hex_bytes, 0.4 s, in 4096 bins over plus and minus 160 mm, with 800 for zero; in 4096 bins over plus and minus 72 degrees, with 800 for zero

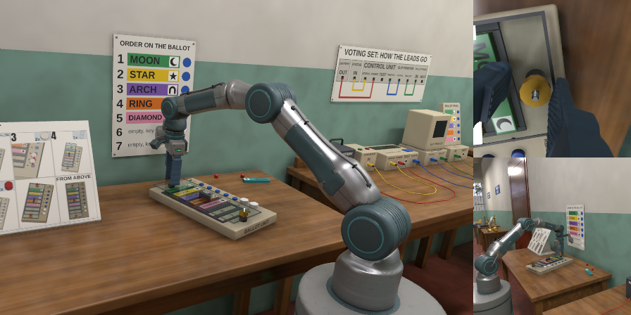R -180 486 1339, -3 100 8, -40 -8 91, 39. Base. Camera 551, 3 28 96, 100 -10 0

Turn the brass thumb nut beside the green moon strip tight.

8977C97FB80A86B2C590F800800800
